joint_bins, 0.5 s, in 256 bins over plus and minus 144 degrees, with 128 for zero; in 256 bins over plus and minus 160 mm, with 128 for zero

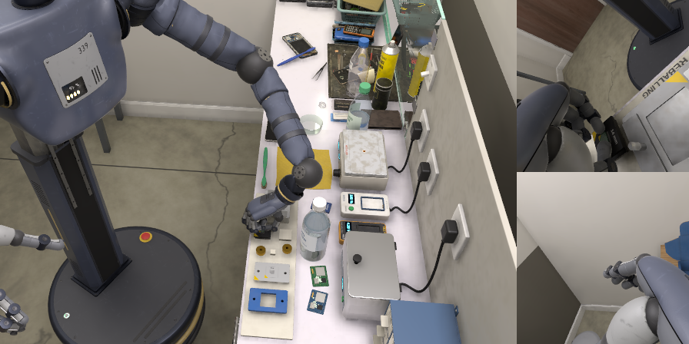R joints 59 105 -44 144 46 -63 140, 459 -372 500, 76 36 -54, 45 -89 3, 96, tips 15 -12 123, 21 106 124, 4 106 125, -13 107 122, -28 104 102. L joints 49 32 -74 64 102 -77 -134, 470 150 17, 14 -24 -96, 86 51 0, 2, tips 17 -33 106, 18 -58 107, 7 -43 71, -10 -40 63, -21 -39 57. Torso joints 778. Base. Camera 896 -499 1097, -38 56 -74, 83 56 1

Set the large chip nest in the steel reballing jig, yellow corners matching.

128 128 128 128 128 128 128 255 128 128 128 128 128 128 128 128 128 128 128 128 128 128 128 128 128 128 128 128 128 128 14 128 131 129 128 125 128 128 128 128 128 128 128 128 128 128 128 128 128 128
